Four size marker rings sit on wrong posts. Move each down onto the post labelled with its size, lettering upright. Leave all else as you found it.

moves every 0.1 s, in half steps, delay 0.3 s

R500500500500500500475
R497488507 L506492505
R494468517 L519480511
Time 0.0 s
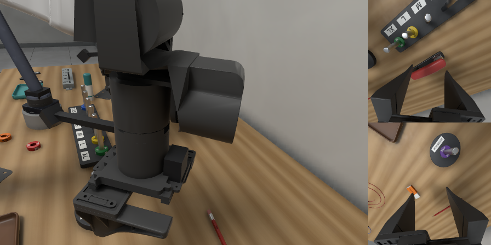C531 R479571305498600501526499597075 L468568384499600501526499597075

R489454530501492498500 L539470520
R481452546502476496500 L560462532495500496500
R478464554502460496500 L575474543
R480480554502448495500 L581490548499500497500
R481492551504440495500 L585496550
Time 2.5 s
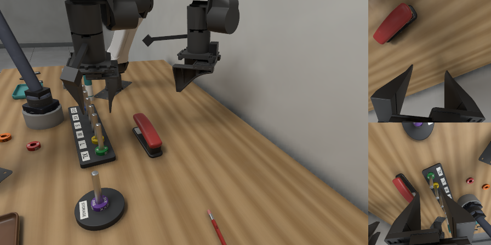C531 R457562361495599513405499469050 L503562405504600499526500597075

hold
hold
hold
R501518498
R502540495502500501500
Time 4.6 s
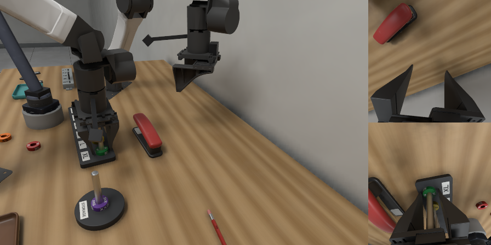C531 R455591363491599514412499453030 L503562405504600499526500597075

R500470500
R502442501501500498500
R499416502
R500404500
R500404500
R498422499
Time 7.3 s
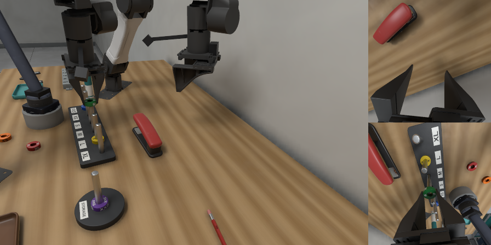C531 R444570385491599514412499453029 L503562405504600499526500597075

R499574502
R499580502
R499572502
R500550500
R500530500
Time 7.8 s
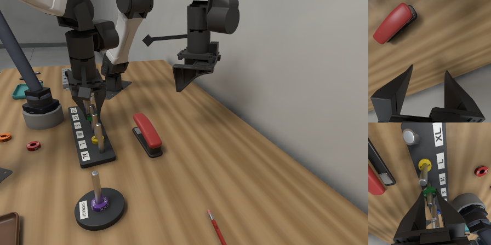C531 R444584386491599514412499453029 L503562405504600499526500597075

R499516502
hold
hold
R500500500500500500500
hold
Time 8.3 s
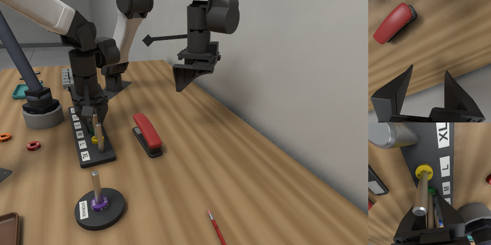C531 R444590386492599514412499453029 L503562405504600499526500597075

hold
hold
R500502500500500500521
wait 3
R500500500
R502490501
R503476499
R511468485494500495500
R521468463484500491500
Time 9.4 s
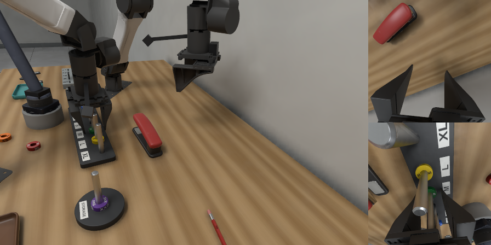C531 R444590386492599514412499453050 L503562405504600499526500597075

R526476448484500491500
R524488447491500496500
R520500461
R513508477499500497500
R505508489
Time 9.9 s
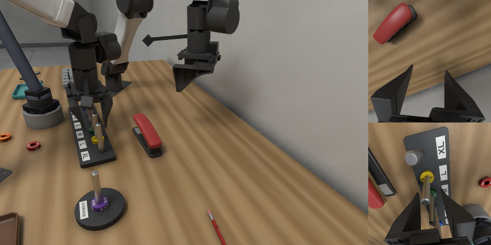C531 R447585379495600506412498453050 L503562405504600499526500597075

hold
hold
R501510498500500500500
R502518496500502500500
R502522496
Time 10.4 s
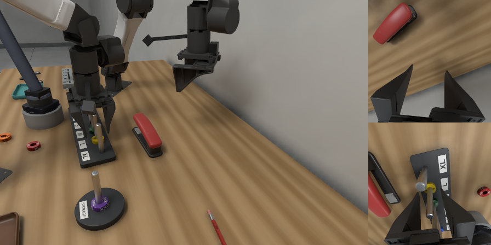C531 R450586374496600504412499453050 L503562405504600499526500597075

R501522498499502502489
R501518498
R501512498
R500508500500500500500
R500506500
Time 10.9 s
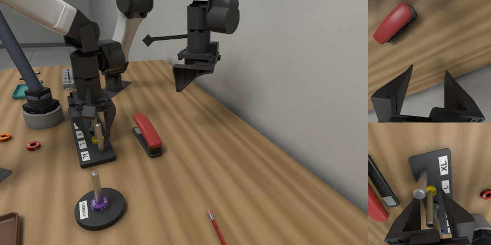C531 R450590374496600505411499454046 L503562405504600499526500597075

hold
R498504499500500500487
hold
hold
hold
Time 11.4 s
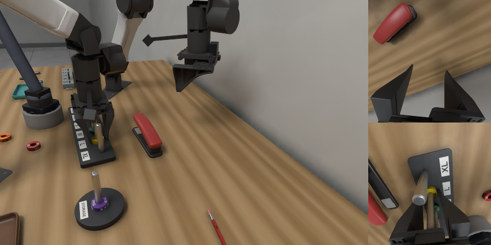C531 R450591374496600504411499454039 L503562405504600499526500597075

R502498501
R502480501500500500496
R502456501
R503426503
R501408503503498497500
R502404501
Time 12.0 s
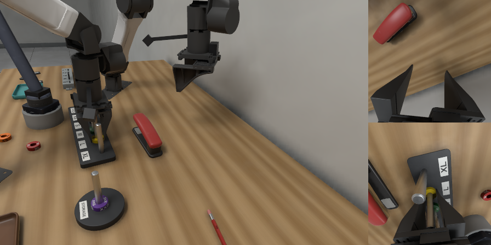C531 R450589374495600504411497454029 L503562405504600499526500597075

R500410500
R501430498500500500500
R496454505
R485476528
R473490556498500499500
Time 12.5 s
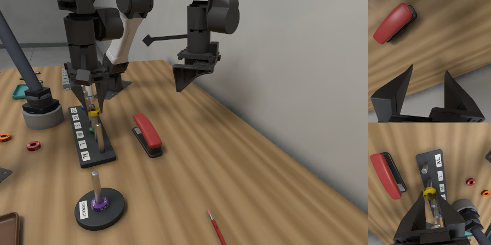C531 R450569374496600505411498454029 L503562405504600499526500597075

R463498577
R457500584
R463504577
R472508566
R482518540
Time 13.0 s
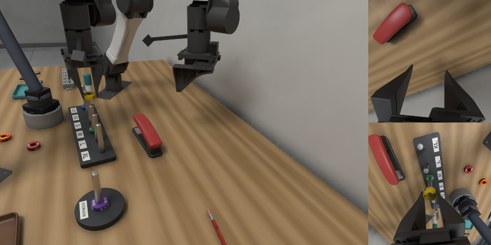C531 R443565387496600504412499453029 L503562405504600499526500597075

R489526515
R495520502
R500510500498500499500
hold
hold
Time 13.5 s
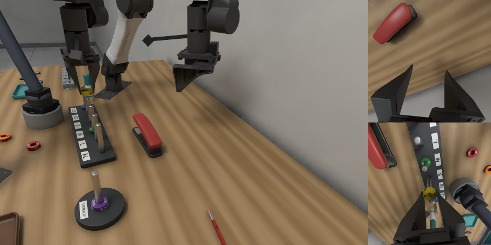C531 R438568396496600504412498453029 L503562405504600499526500597075

R503504499501500498500
R503506497503500499500
R501512498
R501516498502500501500
R502522501
R499532502500500500500
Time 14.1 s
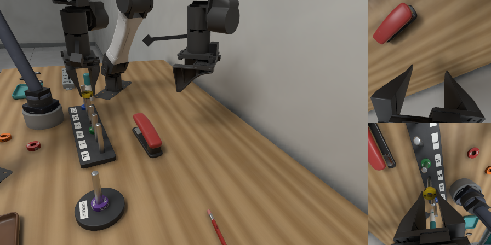C531 R439569396496600504412498453029 L503562405504600499526500597075

R497554501
R497574501
R497582501
R499574502
R500552500
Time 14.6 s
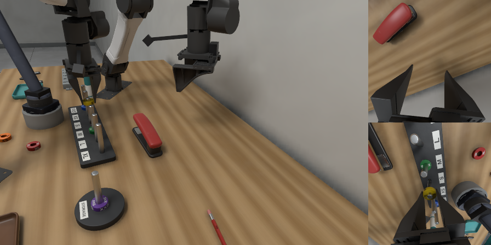C531 R438578396496600505412499453029 L503562405504600499526500597075

R498530499
R497514501
hold
hold
R500500500500500500500
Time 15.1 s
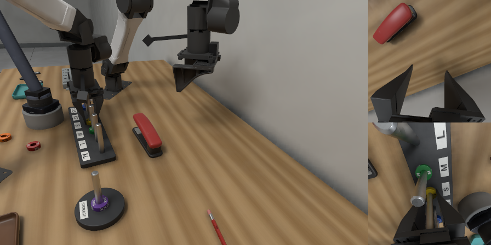C531 R438591396496600505412498453029 L503562405504600499526500597075

hold
hold
hold
R500500500
hold
R500500500
hold
R500500500500500500521
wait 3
R500494500
R500476500
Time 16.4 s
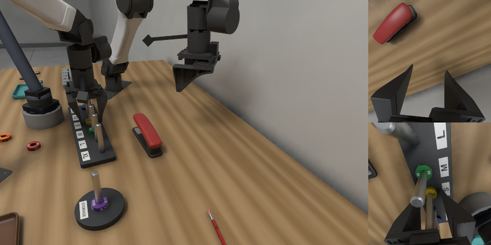C531 R438590396496600504412498453050 L503562405504600499526500597075

R502450501
R504418502
R504400502503500499500
R495396506502496501500
R486406516500488500494
R477438536500470500500
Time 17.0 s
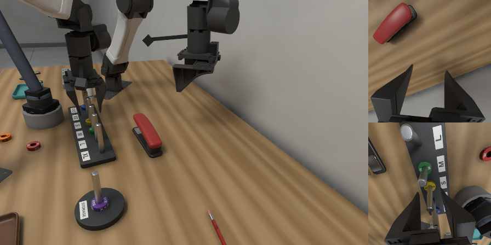C531 R439580396495600504412498453050 L503562405504600499526500597075

R466472559500450500500
R462496575497440501500
R462500575498440499500
R468502565500446500500
R473506549500456500500
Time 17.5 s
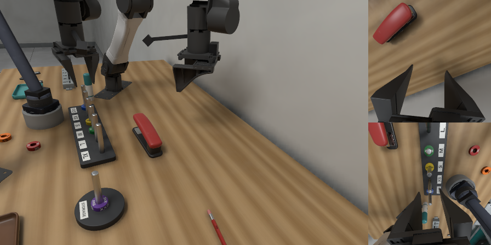C531 R434564405495600504426499433044 L503562405504600499526500597075

R481514533500474500500
R488520521
R493516510
hold
hold
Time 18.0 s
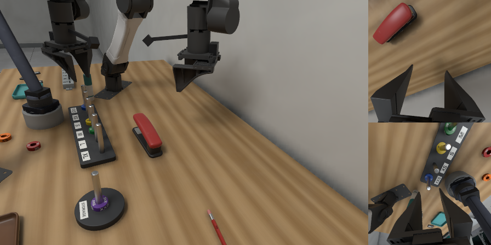C531 R427566418494600502453499412044 L503562405504600499526500597075

R499506502
R499516502500498500500
R499532502502498501500
R499556502502498501500
R498570504
R501574503
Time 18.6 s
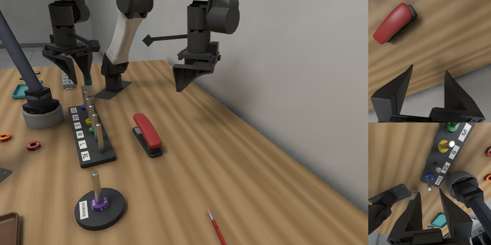C531 R427568419494600502454499411044 L503562405504600499526500597075

R498570504
R499558502500500500500
R498544499497500501495
R499530497
R500520496
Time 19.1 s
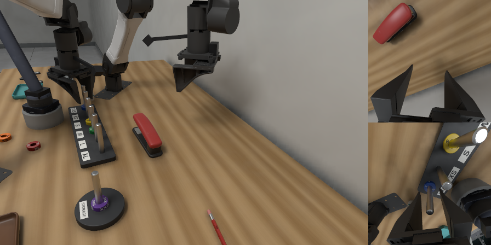C531 R427586419494600503454500411044 L503562405504600499526500597075

hold
hold
R498508499500500500487
hold
R500504500
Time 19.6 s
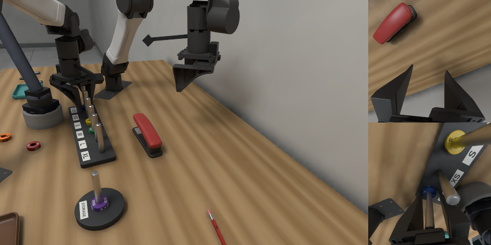C531 R427589419494600503454500411039 L503562405504600499526500597075

R501484498
R503458499500500500496
R502428501
R503406499
R503402499
R503414497
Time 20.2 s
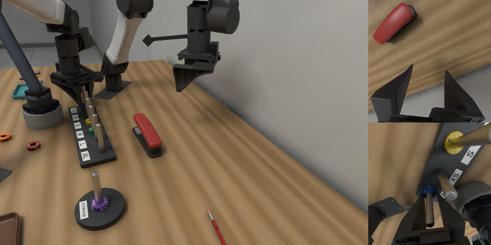C531 R427587419494600502454499411029 L503562405504600499526500597075

R502434496500500500500
R505450494500502500500
R517472473503512499500
R529490445503524499500
R540496417500534500500
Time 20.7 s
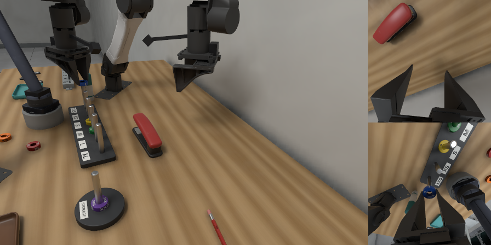C531 R427567418494600502454499411029 L503562405504600499526500597075

R545496406500538500500
R546498398500538500500
R546500398501538498500
R546500400501538498500
R546498400500540500500
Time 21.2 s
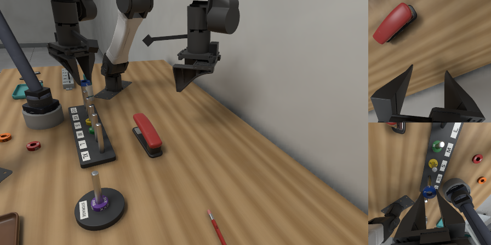C531 R435564404495600503437499422029 L503562405504600499526500597075

R541502411500536500500
R534508425501530498500
R520516452
R510520478500506500500
R506516492
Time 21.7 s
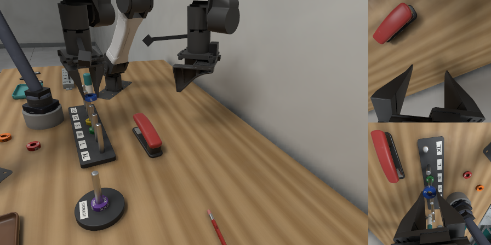C531 R447565380496600505415499447029 L503562405504600499526500597075

hold
hold
hold
R499508502
R498516505499500502500
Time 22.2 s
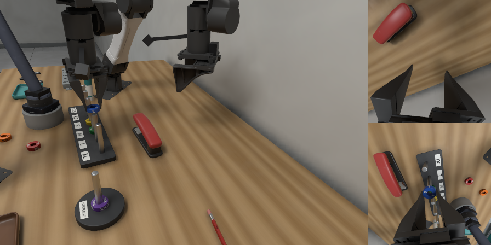C531 R450568374497600505412499453029 L503562405504600499526500597075

R498518504
R500518504
R499524502
R499534502
R497556501
R497576501
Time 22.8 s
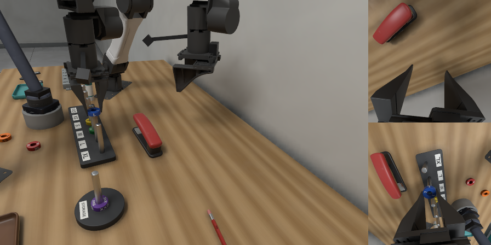C531 R450571374496600504412499453029 L503562405504600499526500597075

R497580501
R498572499
R500550500
R498532499
hold
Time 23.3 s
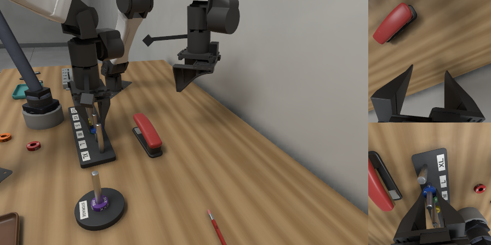C531 R450584375496600505412499453029 L503562405504600499526500597075

R498508499
hold
hold
R500500500500500500500
hold
hold
hold
R500500500
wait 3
R500500500500500500521
hold
hold
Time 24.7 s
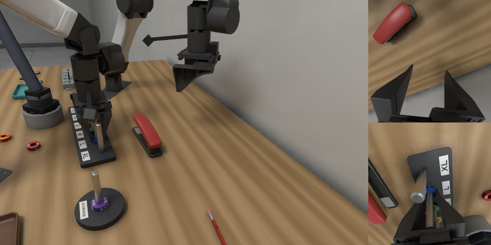C531 R450591375496600505412499453029 L503562405504600499526500597075

hold
R500494500
R500476500
R504452500
R506422501503500499500
R504404500
